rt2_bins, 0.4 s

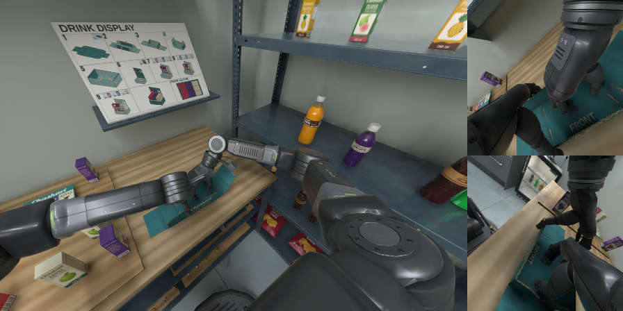R 456 -159 17, 0 0 -100, -6 100 0, 38, tips 15 21 124, 23 74 125, 6 74 125, -10 40 64, -21 40 58. L 454 -75 38, -1 0 -100, -100 -6 1, 96, tips 15 20 118, 21 -115 118, 4 -115 119, -12 -117 115, -28 -106 101. Base. Head -34 40. Camera 77 -49 549, 62 -43 -66, -56 -83 2

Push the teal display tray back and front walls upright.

0 127 128 176 138 128 128 145 128 126 129 128 129 128 128 128 128 128 128 130 128 127 129 128 128 128 128 128 128 0 128 123 130 128 132 130 128 131 130 128 128 128 128 130 130 128 128 128 128 128
